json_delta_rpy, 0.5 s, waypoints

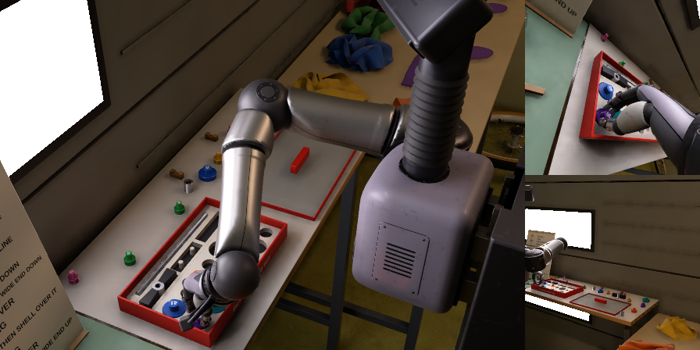R 344 144 35, 0 0 -100, 87 -49 0, 11, tips 13 27 105, 20 50 105, 6 50 105, -9 36 48. Base. Camera -87 762 914, 36 -70 -61, -89 -46 0

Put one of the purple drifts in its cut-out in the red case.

{"arm": {"position": {"x": 0.4, "y": 0.5, "z": -3.2}, "rotation": {"roll": -0.1, "pitch": 0.4, "yaw": 0.0}, "grip": 0.00, "thumb": {"thumb_x": 0.7, "thumb_y": 7.5, "thumb_z": -2.2}, "index": {"index_x": -0.5, "index_y": -1.8, "index_z": -0.7}, "middle": {"middle_x": -0.9, "middle_y": -5.2, "middle_z": -1.7}, "ring": {"ring_x": 0.0, "ring_y": 0.1, "ring_z": 0.0}}, "base": {"forward": 0.1, "left": 0.3, "turn_left": 0.0}}
